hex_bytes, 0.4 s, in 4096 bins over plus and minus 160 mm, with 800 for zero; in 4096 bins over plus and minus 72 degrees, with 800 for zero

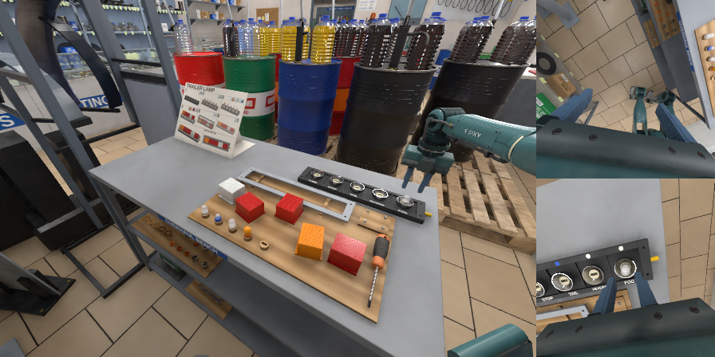R 448 393 519, 0 100 0, 84 0 -54, 32. L -449 130 169, 1 100 0, 96 -1 27, 110. Base. Head -16 35. Camera 486, 0 57 82, 100 0 0

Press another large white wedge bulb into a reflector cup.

800800800800800800B4A80080080080080080000082D82A80A800800
